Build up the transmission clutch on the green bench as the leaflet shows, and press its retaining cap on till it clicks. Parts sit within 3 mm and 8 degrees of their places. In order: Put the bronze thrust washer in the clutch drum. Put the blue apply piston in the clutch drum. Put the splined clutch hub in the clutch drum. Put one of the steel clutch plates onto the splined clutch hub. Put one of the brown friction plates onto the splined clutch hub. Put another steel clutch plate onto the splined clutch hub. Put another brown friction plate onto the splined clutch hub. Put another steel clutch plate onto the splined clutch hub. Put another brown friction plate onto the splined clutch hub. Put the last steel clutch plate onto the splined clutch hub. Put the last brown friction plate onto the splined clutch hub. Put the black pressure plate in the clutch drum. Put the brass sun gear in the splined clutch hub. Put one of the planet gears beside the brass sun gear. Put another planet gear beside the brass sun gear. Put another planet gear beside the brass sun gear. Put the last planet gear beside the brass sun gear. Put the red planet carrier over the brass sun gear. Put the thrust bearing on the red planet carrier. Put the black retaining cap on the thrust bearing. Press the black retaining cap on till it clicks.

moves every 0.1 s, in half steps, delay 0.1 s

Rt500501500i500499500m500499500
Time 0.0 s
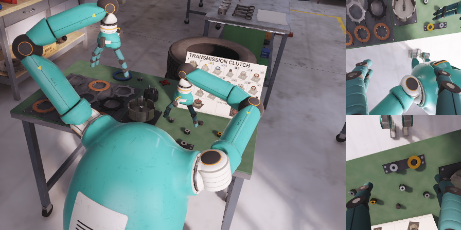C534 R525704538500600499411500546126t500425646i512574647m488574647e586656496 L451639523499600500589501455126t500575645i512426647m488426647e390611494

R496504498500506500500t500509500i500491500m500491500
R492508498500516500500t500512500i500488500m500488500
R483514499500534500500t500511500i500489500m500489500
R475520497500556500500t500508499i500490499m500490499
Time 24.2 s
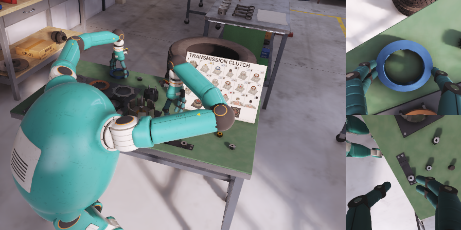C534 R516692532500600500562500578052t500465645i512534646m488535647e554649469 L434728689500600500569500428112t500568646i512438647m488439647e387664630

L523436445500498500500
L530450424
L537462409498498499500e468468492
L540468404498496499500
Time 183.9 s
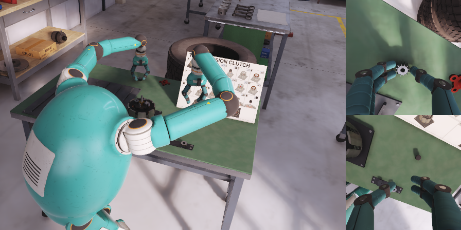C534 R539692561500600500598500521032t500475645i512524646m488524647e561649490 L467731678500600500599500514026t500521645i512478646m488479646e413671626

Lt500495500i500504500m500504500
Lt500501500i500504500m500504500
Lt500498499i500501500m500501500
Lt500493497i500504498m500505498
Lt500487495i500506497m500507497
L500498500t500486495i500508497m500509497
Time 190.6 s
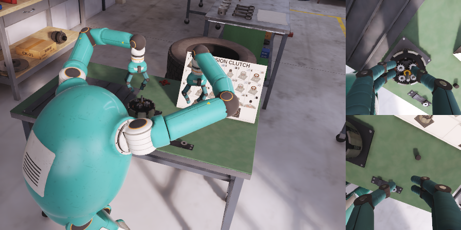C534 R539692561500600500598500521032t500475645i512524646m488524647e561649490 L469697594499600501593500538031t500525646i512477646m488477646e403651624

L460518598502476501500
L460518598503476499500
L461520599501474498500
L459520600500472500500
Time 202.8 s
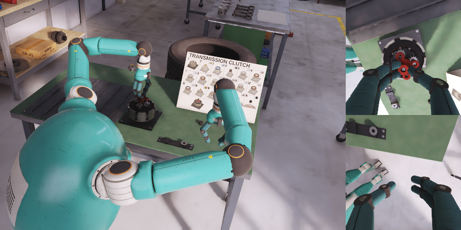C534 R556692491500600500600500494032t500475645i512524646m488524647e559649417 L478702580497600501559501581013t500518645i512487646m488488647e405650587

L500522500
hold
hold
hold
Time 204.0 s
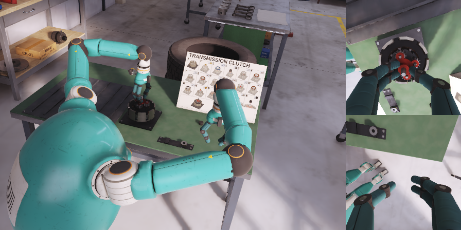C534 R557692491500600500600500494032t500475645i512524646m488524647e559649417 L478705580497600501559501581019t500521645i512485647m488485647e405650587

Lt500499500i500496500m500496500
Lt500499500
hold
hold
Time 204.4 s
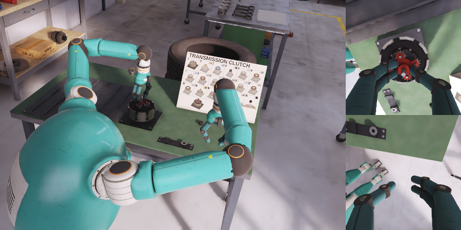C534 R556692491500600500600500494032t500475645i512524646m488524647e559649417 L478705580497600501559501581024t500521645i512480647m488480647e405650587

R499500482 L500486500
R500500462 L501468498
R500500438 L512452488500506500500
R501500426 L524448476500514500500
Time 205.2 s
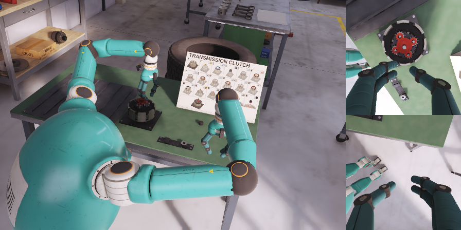C534 R557692474500600501600500494032t500475645i512524646m488524647e559649400 L488697571498600501573501568025t500521645i512480647m488480647e416652589

L575532431498552499500
R500502500 L575532431498554499500
L575532431498556499500
L575530431498556499500
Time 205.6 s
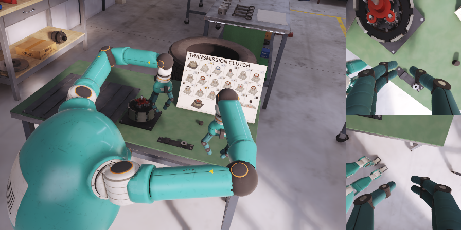C534 R557692474500600500600500494032t500475645i512524646m488524647e559649400 L506704554498600501595502530025t500521645i512480647m488480647e443660589

L573532432499554497500
L573532432499552497500
L572530434499548497500
L568530437499542497500e572516463
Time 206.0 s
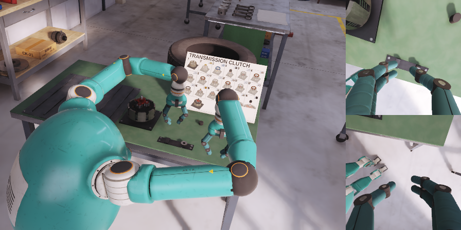C534 R557692474500600500600500494032t500475645i512524646m488524647e559649400 L522711540499600501600501491025t500521645i512480647m488480647e463666582

L557532447499532497500
L544534461499524497500
L525532479499514497500
L510528492
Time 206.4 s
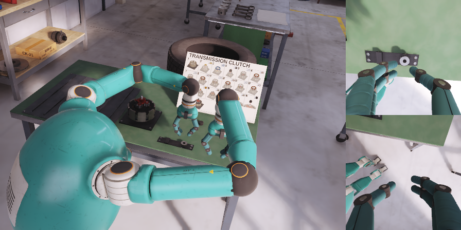C534 R557692473500600500600500494032t500475645i512524646m488524647e559649400 L532718531500600500596500473025t500521645i512480647m488480647e473670576

L501516498
L500506500500500500500
hold
R500500500
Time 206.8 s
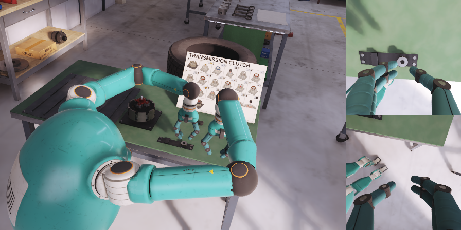C534 R557692474500600500600500494032t500475645i512524646m488524647e559649400 L532720530500600500596500472025t500521645i512480647m488480647e473671575

L499502502t500503501i500497500m500497500
L497514501
L497526501t500503500
L499520502
L500510500
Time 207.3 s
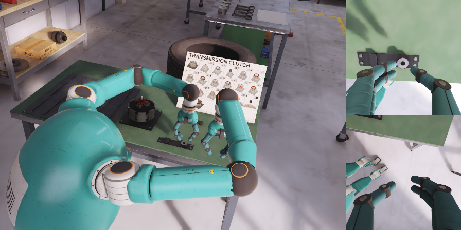C534 R557692474500600500600500494032t500475645i512524646m488524647e559650400 L532724531500600500596500472030t500524646i512477647m488477647e473673576

L500520500
L498536499
L499534502
L500522500
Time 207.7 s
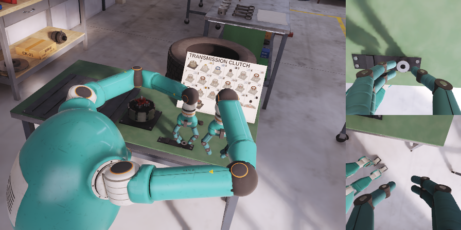C534 R557692474500600500600500494032t500475645i512524646m488524647e559650400 L532729531500600500596500472031t500525645i512477647m488477647e472676576

L500510500
hold
hold
L500504500t500495500i500505500m500506500
hold
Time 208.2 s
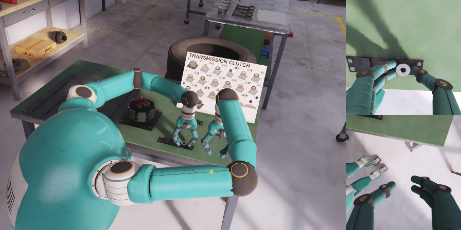C534 R557692474500600500600500494032t500475645i512524646m488524647e559649400 L532730531500600500596500472030t500525645i512477647m488477647e472676576

L500506500i500505500
Lt500495500i500505500m500506500
Lt500498499i500502499m500502499
L501502498t500494497i500505498m500505498
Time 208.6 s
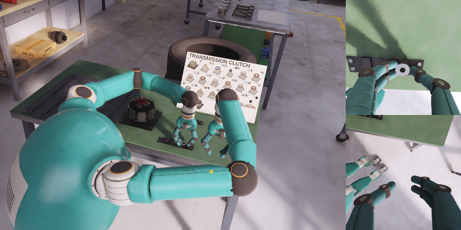C534 R556692474500600500600500494032t500475645i512524646m488524647e559649400 L532730531500600500596500472023t500521646i512480647m488481647e472676576

L500488500t500490496i500508497m500508497
L499468502t500489496m500508497
L487442514
L470428526t500492497i500507498m500506498
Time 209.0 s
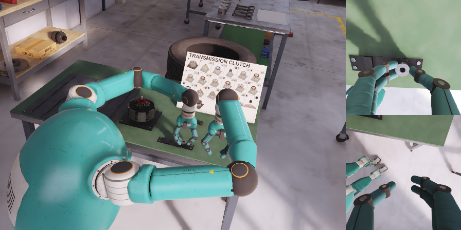C534 R557692474500600500600500494032t500475645i512524646m488524647e559650400 L531726531500600500596500472020t500519645i512481646m488483646e471673577

L451432544t500494498i500506498m500504499
L437446557
L429452564
L428452566
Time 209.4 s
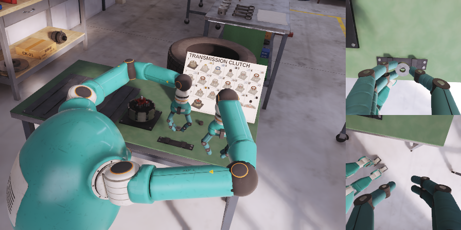C534 R557692474500600500600500494032t500475645i512524646m488524647e559649400 L520713541500600500596500472021t500519645i512481646m488483646e457666585

L428454566t500493498i500507498m500505499
L428454566t500492497m500506498
L429454564t500493498m500505499
L426454565t500494498i500506498e405464510
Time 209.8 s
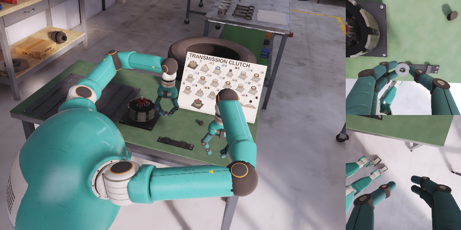C534 R557692474500600500600500494032t500475645i512524646m488524647e559649400 L505703555500600500596500472021t500519645i512481646m488483646e437660590

L428454566e403460502
L429452564501500498500
L432456563502500496500
L434466558504502495500
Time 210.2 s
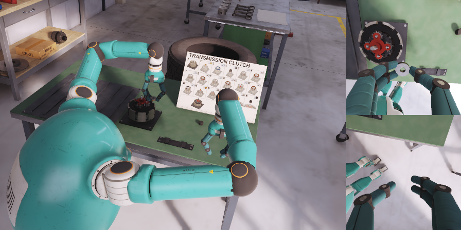C534 R557692474500600500600500494032t500475645i512524646m488524647e559650400 L491694568501600500596499472021t500519645i512481646m488483647e421653590

L444496549502500501500
L458528540499500506500
L478538525498500505500
L491532511
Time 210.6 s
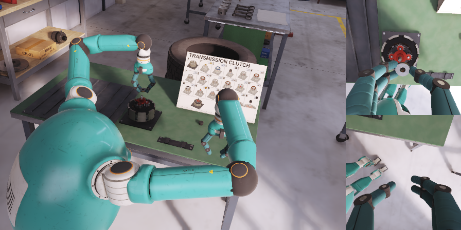C534 R556692474500600500600500494032t500475645i512524646m488524647e559650400 L478694579500600500596500472021t500519645i512481646m488483647e404649586

L499518502
hold
hold
hold
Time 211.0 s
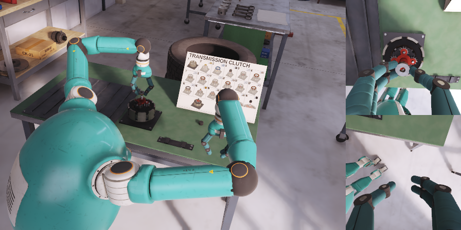C534 R557692474500600500600500494032t500475645i512524646m488524647e559650400 L478697580500600500596500472021t500519645i512481646m488483647e404649586

L503508499502500501500
L505516498504500502500
L503524497
L501526498
L499524502
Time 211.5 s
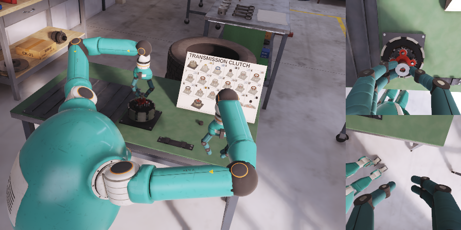C534 R557692474500600500600500494032t500475645i512524646m488524647e559650400 L478701579499600502596501472021t500519645i512481646m488483647e405650587

L500520500
L500510500
hold
hold
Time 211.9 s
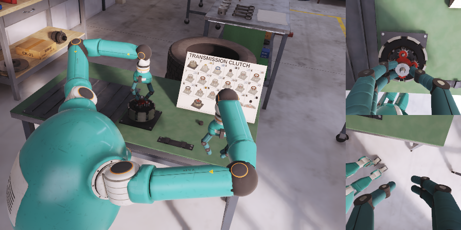C534 R557692474500600500600500494032t500475645i512524646m488524647e559650400 L478704579499600502596501472021t500519645i512481646m488483647e405650587

L500500500
Lt500495499i500505499m500503499
Lt500498500i500502500m500501500
Lt500501500i500499500m500499500
Lt500502500i500498500m500498500
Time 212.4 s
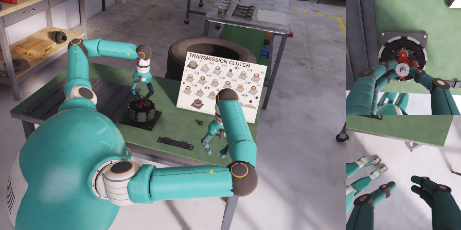C534 R557692474500600500600500494032t500475645i512524646m488524647e559650400 L478704579499600502596501472022t500520645i512480647m488482647e405650587

Lt500503500i500496500m500496500
Lt500503500i500496500m500496500
Li500498500m500495500
Lt500502500i500499500
